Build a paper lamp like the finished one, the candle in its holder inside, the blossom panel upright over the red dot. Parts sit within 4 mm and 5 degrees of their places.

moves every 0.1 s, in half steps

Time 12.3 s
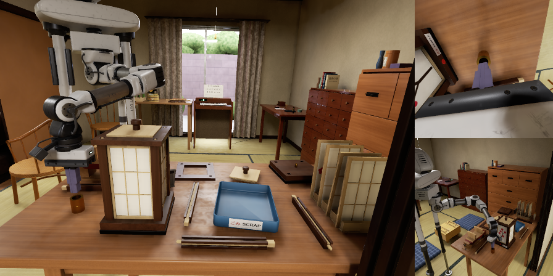C516 R411584388500600500400500499002e450504467

R500500500500500500540
R500500500500500500540
R500500500500500500537
hold
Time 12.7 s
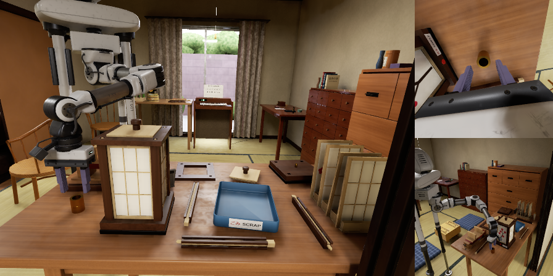C516 R411584388500600500400500499059e450504467

hold
hold
R498520502
R496542502
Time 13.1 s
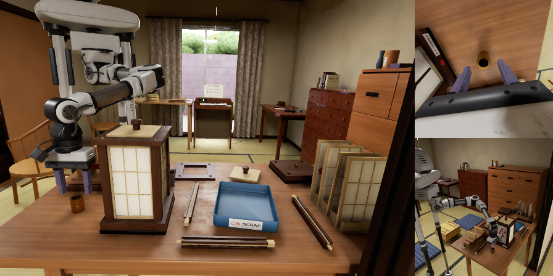C516 R411586388500600500400500499060e450504467

R498552500
R500546498
R500536500
R498526500
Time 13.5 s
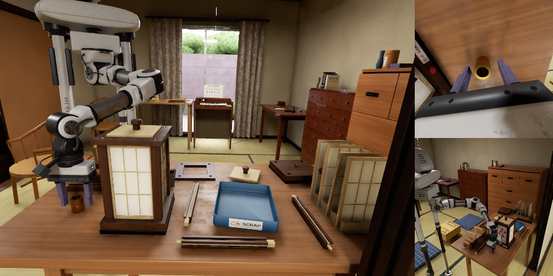C516 R410595388500600500400500499060e449509466

R500514500
hold
hold
R500498500500500500460
R500500500500500500460
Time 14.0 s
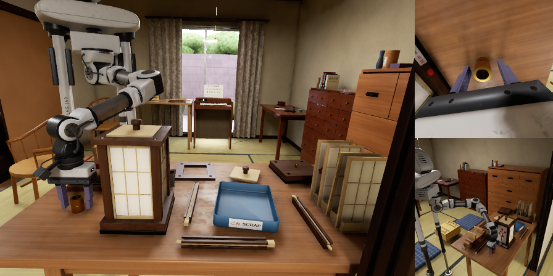C516 R410596388500600500400500499060e449510466

R500500500500500500460
R500500500500500500460
R500500500500500500462
hold
R500496500
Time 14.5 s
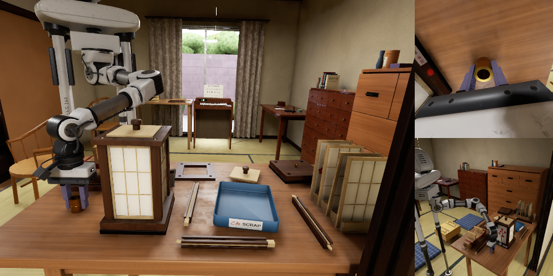C516 R410596388500600500400500499033e449510466

R500478500
R500456500
R500446500
R500448500
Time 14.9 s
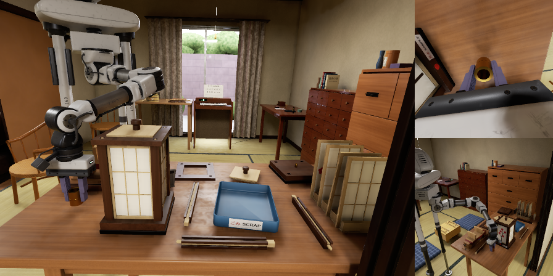C516 R410589388500600500400500499033e449506466

R500466500
hold
hold
hold
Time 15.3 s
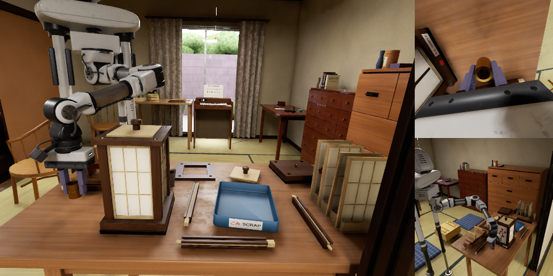C516 R410585388500600500400500499033e450504467

R500470504500492500500
R501438510500482500500
R505416525500474500500
R508416541500472500500
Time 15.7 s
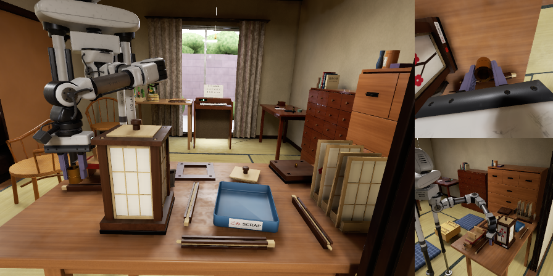C516 R411572391500600500401500486033e452498470

R510420557500470500500
R511428570500470500500
R512440580502470502500
R515450586502470502500
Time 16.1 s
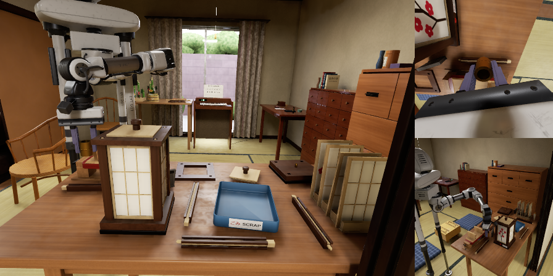C516 R414558406500600500406500465033e457488483

R515460588502470500500
R515466588502470500500
R512476578500474500500
R510484561500480500500
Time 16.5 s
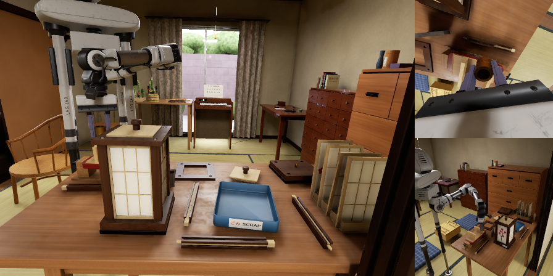C516 R416552423500600499415500447033e462482500

R506492535
hold
hold
hold
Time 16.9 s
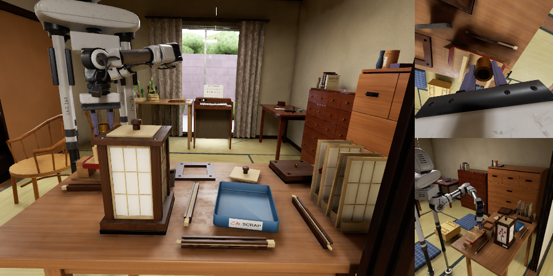C516 R417551426500600500417500445033e462481504

hold
B501502500
B502504500
B504507500
B506510500
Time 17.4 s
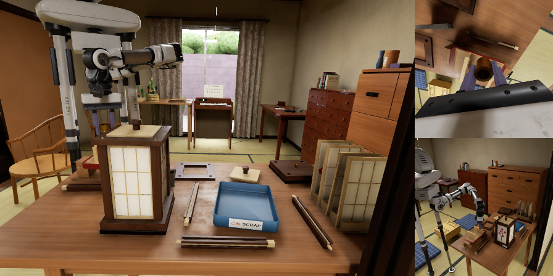C516 R419551426500600500417500445033e464481504

B508514500
B510517500
B512520500
B513522500
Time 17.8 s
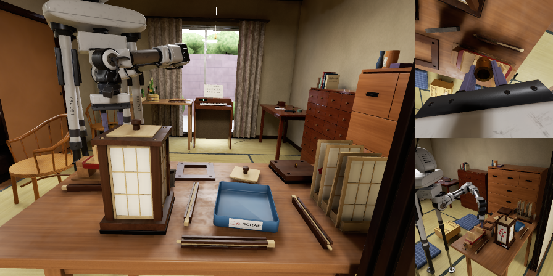C516 R427551426500600500417500445033e472481504

B514525500
B516527500
B518530500
B519532500
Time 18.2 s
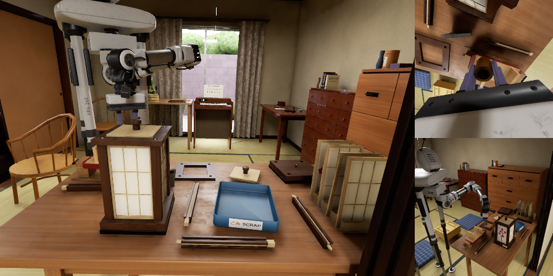C516 R439551426500600500417500445033e485481504

B520535500
B521537500
B523538500
B524540500
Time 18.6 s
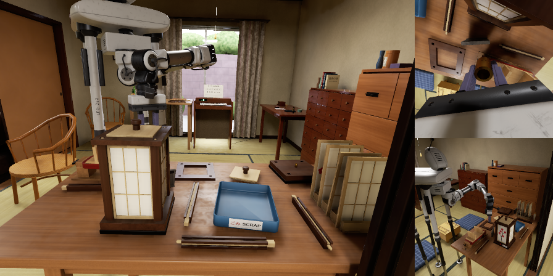C516 R457551426500600500417500445033e502481504

R500500500 B524542499
B525543499
B526544500
B527545500
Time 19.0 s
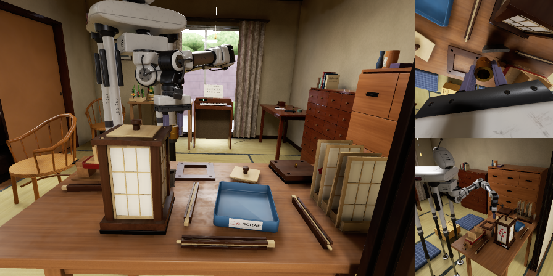C516 R478551426500600500417500445033e523481504

B527546500
B527547500
B527548500
B528548500
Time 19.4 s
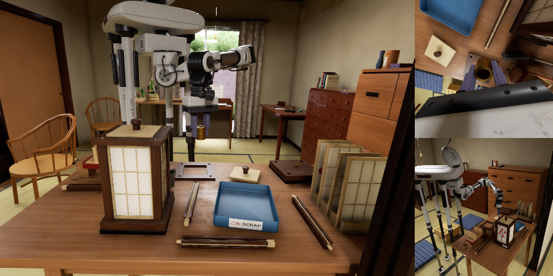C516 R500551427500600500417500445033e545481505

B528547500
B528547500
B527547500
B527546500
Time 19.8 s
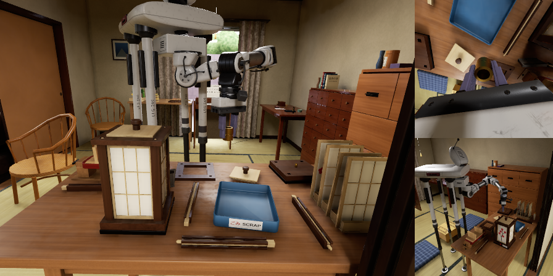C516 R523551427500600500417500445033e569481505

B526545500
B526544500
B525543500
B524542500
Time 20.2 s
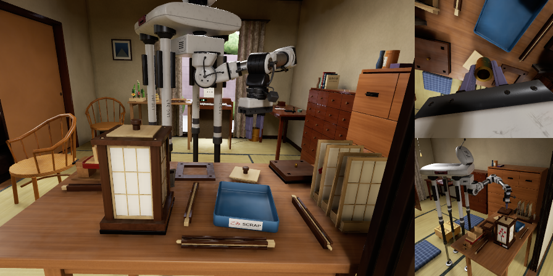C516 R542551427500600500417500445033e590481505

B523540499
B523538499
B522536500
B520534500
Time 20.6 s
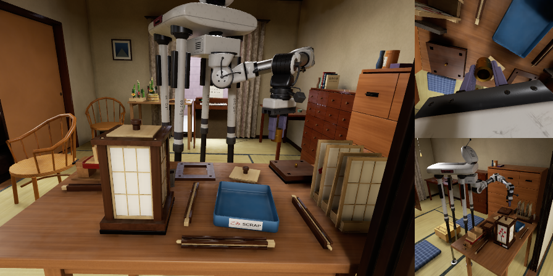C516 R563551427500600500416500445033e609481505

B518532500
B517530500
B516528500
B515525500
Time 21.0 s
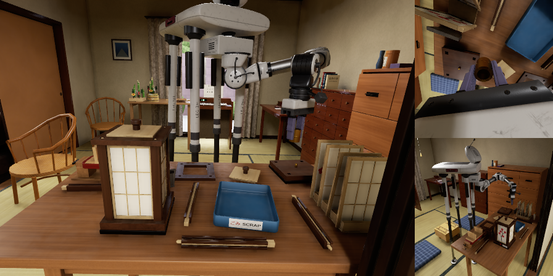C516 R578551427500600500416500445033e623481505

B513522500
B511519500
B509516500
B507513500
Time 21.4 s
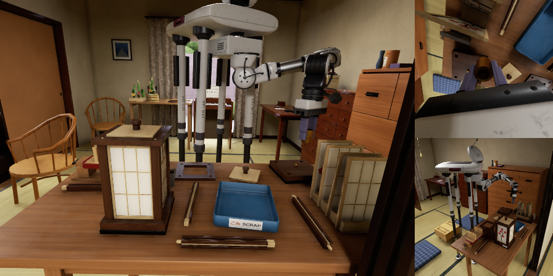C516 R587551427500600500416500445033e633481505

B506510500
B504507500
hold
hold
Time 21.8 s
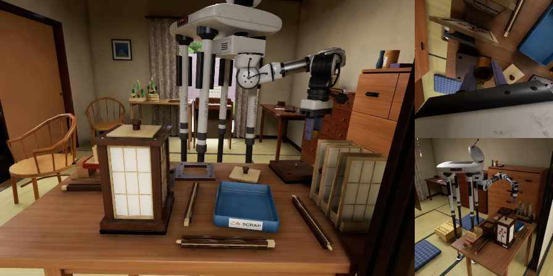C516 R592551427500600500416500445033e637481505

hold
hold
hold
R505496531500490500500
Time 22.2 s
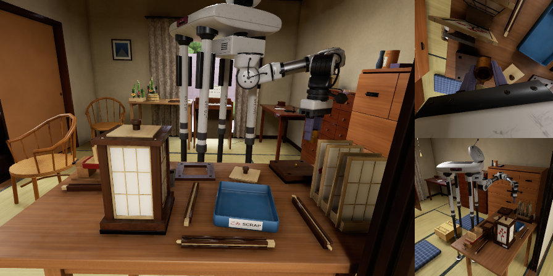C516 R591551427500600500416500445033e636481505

R510492561500482500500
R513494586500474500500
R514502596500472500500
R514520596500470500500
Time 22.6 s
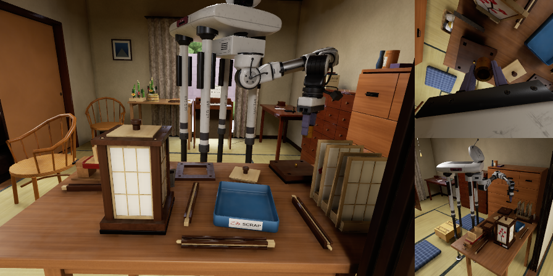C516 R594550443500600499427500432033e637479522

R513542588502470500500
R509568567502470500500
R505586545502468500500
R501594524500470500500
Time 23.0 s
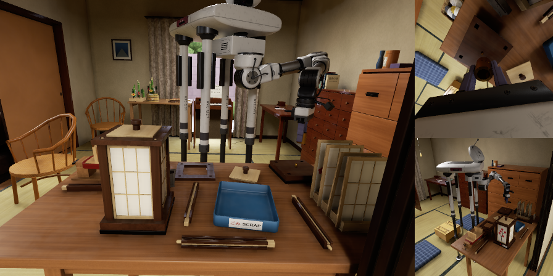C516 R596563457500600500444500417033e637483535

R501592512500472500500
R497580506500476500500
R498562502500480500500
R500534500
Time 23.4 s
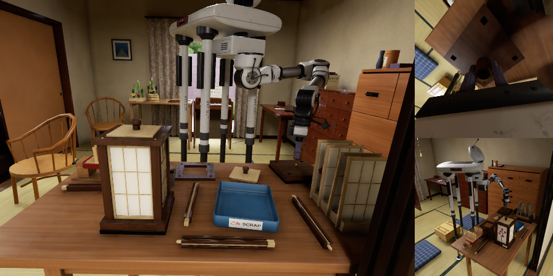C516 R595580459500600500459500409033e639492533

R500512500
hold
hold
R500502500
